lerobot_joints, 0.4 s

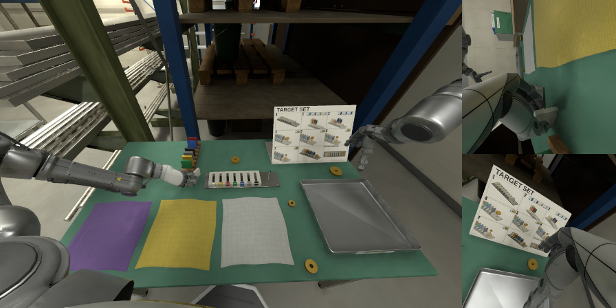R joints 69 86 -62 111 -111 66 -125, 594 -344 253, 0 0 -100, 99 -14 0, 104, tips 9 -10 133, 25 112 135, 7 113 135, -11 113 131. L joints 59 81 -109 114 37 19 -42, 546 283 38, 70 -29 -65, 39 92 0, 25, tips 15 -30 134, 25 -72 135, 7 -71 135, -10 -43 71. Torso joints 731. Base. Head 10 44. Camera 136 14 633, 71 13 -70, 18 -98 0
{"right_j1.pos": 68.5, "right_j2.pos": 86.2, "right_j3.pos": -61.5, "right_j4.pos": 111.1, "right_j5.pos": -110.9, "right_j6.pos": 65.8, "right_j7.pos": -124.5, "right_grip.pos": 100, "right_thumb_x.pos": 8.8, "right_thumb_y.pos": -10.0, "right_thumb_z.pos": 133.1, "right_index_x.pos": 24.9, "right_index_y.pos": 112.2, "right_index_z.pos": 134.9, "right_middle_x.pos": 6.5, "right_middle_y.pos": 112.7, "right_middle_z.pos": 135.3, "right_ring_x.pos": -11.4, "right_ring_y.pos": 113.1, "right_ring_z.pos": 131.3, "left_j1.pos": 59.3, "left_j2.pos": 80.9, "left_j3.pos": -108.8, "left_j4.pos": 114.1, "left_j5.pos": 37.0, "left_j6.pos": 19.4, "left_j7.pos": -42.4, "left_grip.pos": 24, "left_thumb_x.pos": 15.3, "left_thumb_y.pos": -30.4, "left_thumb_z.pos": 134.0, "left_index_x.pos": 25.4, "left_index_y.pos": -71.8, "left_index_z.pos": 135.1, "left_middle_x.pos": 6.8, "left_middle_y.pos": -70.9, "left_middle_z.pos": 135.0, "left_ring_x.pos": -10.5, "left_ring_y.pos": -43.3, "left_ring_z.pos": 71.0, "t1.pos": 730.7, "forward.pos": 0.0, "left.pos": 0.0, "turn_left.pos": 0.0, "pan.pos": 10.1, "tilt.pos": 44.0}

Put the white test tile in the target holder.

{"right_j1.pos": 68.5, "right_j2.pos": 86.2, "right_j3.pos": -61.5, "right_j4.pos": 111.1, "right_j5.pos": -110.9, "right_j6.pos": 65.8, "right_j7.pos": -124.5, "right_grip.pos": 100, "right_thumb_x.pos": 8.8, "right_thumb_y.pos": -9.9, "right_thumb_z.pos": 133.1, "right_index_x.pos": 24.9, "right_index_y.pos": 112.2, "right_index_z.pos": 134.9, "right_middle_x.pos": 6.5, "right_middle_y.pos": 112.7, "right_middle_z.pos": 135.4, "right_ring_x.pos": -11.4, "right_ring_y.pos": 113.0, "right_ring_z.pos": 131.4, "left_j1.pos": 59.1, "left_j2.pos": 80.5, "left_j3.pos": -108.5, "left_j4.pos": 113.7, "left_j5.pos": 37.1, "left_j6.pos": 19.3, "left_j7.pos": -42.5, "left_grip.pos": 22, "left_thumb_x.pos": 15.2, "left_thumb_y.pos": -31.2, "left_thumb_z.pos": 134.0, "left_index_x.pos": 25.4, "left_index_y.pos": -70.4, "left_index_z.pos": 135.8, "left_middle_x.pos": 6.8, "left_middle_y.pos": -70.7, "left_middle_z.pos": 135.4, "left_ring_x.pos": -10.5, "left_ring_y.pos": -43.3, "left_ring_z.pos": 71.7, "t1.pos": 730.7, "forward.pos": 0.1, "left.pos": 0.1, "turn_left.pos": 0.0, "pan.pos": 10.1, "tilt.pos": 44.2}
